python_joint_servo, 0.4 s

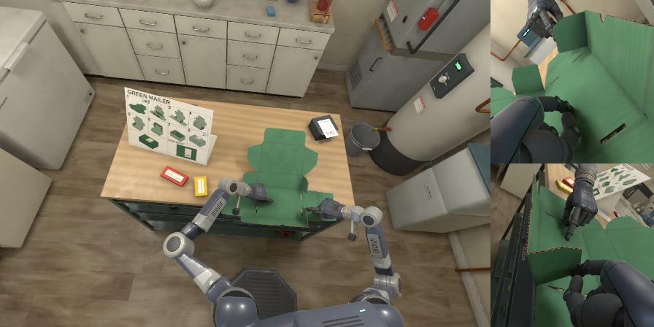R joints 60 53 -62 102 84 -82 -36, 461 -169 925, 7 15 -99, 42 89 17, 0, tips 33 78 94, 29 110 122, 6 40 64, -10 38 59, -22 38 55. L joints 46 70 -83 77 112 -63 -71, 530 106 877, 13 -22 -97, -3 97 -22, 0, tips 33 -78 94, 29 -110 121, 5 -40 64, -10 -37 59, -22 -38 54. Torso joints 519. Base. Camera 159 255 1972, 45 -6 -89, 5 -99 9
right.servo_j([1.047, 0.933, -1.085, 1.782, 1.461, -1.434, -0.627])
right.gripper.move(0.000)
right.move_thumb(0.033, 0.078, 0.094)
right.move_index(0.029, 0.110, 0.122)
right.move_middle(0.006, 0.040, 0.064)
right.move_ring(-0.010, 0.038, 0.059)
right.move_little(-0.022, 0.038, 0.055)
left.servo_j([0.800, 1.229, -1.448, 1.340, 1.957, -1.098, -1.236])
left.gripper.move(0.000)
left.move_thumb(0.033, -0.078, 0.094)
left.move_index(0.029, -0.110, 0.121)
left.move_middle(0.005, -0.040, 0.064)
left.move_ring(-0.010, -0.037, 0.059)
left.move_little(-0.022, -0.038, 0.054)
torso.move(0.519)
base.move(0.000, 0.000, 0.000)

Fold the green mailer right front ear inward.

right.servo_j([1.069, 0.959, -0.972, 1.559, 1.637, -1.507, -0.889])
left.servo_j([0.785, 1.244, -1.480, 1.339, 1.913, -1.091, -1.218])
left.move_index(0.029, -0.084, 0.127)
left.move_ring(-0.009, -0.038, 0.060)
torso.move(0.517)
